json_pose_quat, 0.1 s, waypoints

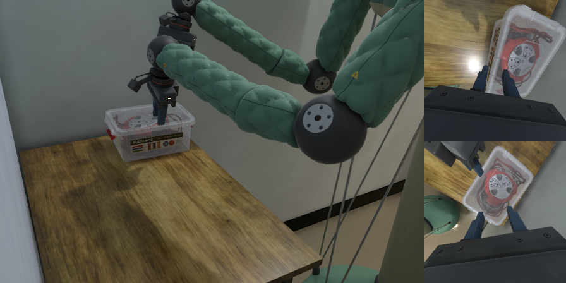R 690 -277 1003, 26 22 -94, 91 -37 16, 50. L 717 -140 900, 11 -28 -95, 35 -89 30, 31. Camera 657 898 1326, -8 -90 -44, -100 8 3
{"right": {"position": [0.690, -0.277, 1.003], "rotation": [0.018, -0.810, -0.560, -0.173], "gripper": 0.050}, "left": {"position": [0.717, -0.140, 0.900], "rotation": [0.151, 0.971, 0.185, 0.028], "gripper": 0.031}}

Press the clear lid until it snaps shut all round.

{"right": {"position": [0.690, -0.276, 1.003], "rotation": [0.018, -0.809, -0.562, -0.172]}, "left": {"position": [0.719, -0.148, 0.878], "rotation": [0.152, 0.971, 0.185, 0.029]}}
